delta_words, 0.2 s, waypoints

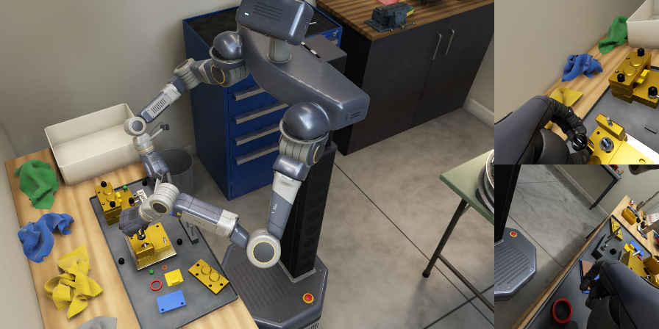R -312 1232 1139, 0 100 0, 63 0 -78, 28, tips 16 17 106, 16 77 107, 6 44 75, -10 40 66, -22 39 59. L -338 1128 853, -1 98 21, 100 0 3, 18, tips 15 -30 124, 24 -62 126, 5 -62 125, -10 -42 56, -22 -42 51. Base. Camera 1272, 0 71 71, 100 0 0

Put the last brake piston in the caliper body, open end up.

R right 0 close 1t500500500i500500500m500500500r500500500l500500500 L right 7 down 27 near 7 cw 3 close 15t504473489i497516494m500513494r500500500l501501501 B500500500
